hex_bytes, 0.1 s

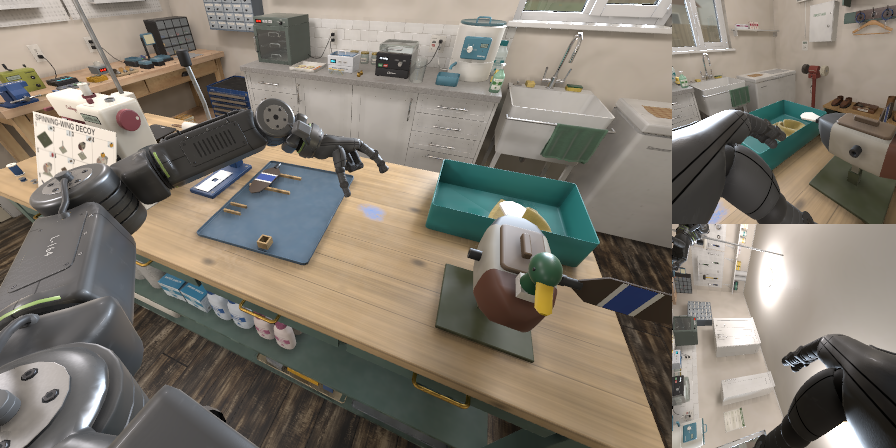R 517 141 78, 25 27 93, -63 -69 36, 81, tips 12 -10 103, 20 87 105, 6 90 105, -8 34 56, -18 33 50. L 58 296 453, 53 74 -43, -76 19 -62, 81, tips 13 9 103, 20 -88 104, 6 -89 105, -8 -33 55, -18 -33 50. Base. Head 27 42. Camera 1478, 0 68 74, 100 0 0

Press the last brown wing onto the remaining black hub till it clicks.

8058097FC8008008000008008008008008008008008008008008008008008008007FD8077FB80080080000080080080080080080080080080080080080080080080077C919864800800
